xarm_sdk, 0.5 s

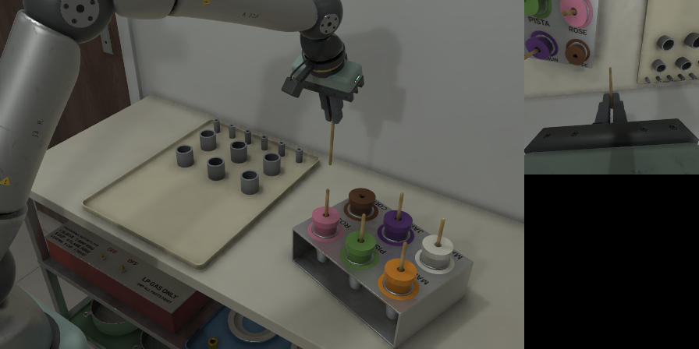R 636 -211 246, 35 1 -94, -1 100 1, 4. Base. Camera -154 -628 735, 66 49 -57, 58 -81 -2
arm.set_servo_cartesian([635.7, -210.5, 246.1, 179.6, 20.2, -179.8])
arm.set_gripper_position(35)
base.move(0.0, 0.0, 0.0)

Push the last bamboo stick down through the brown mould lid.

arm.set_servo_cartesian([606.7, -293.1, 241.7, 179.7, 20.2, -179.8])
arm.set_gripper_position(0)
